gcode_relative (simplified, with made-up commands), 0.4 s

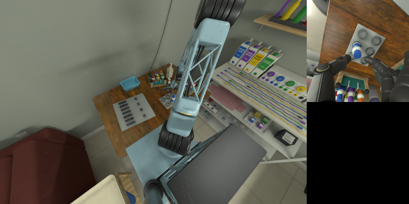R 413 -372 156, 3 1 -100, 94 35 3, 38, tips 0 -32 176, 30 124 157, 0 30 178, -30 122 160. Camera -1 163 948, 47 -32 -82, -56 -83 0

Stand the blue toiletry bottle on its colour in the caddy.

G91 G1 X-0.2 Y-0.9 Z-25.3 A0.0 B0.0 C0.0 S38.5
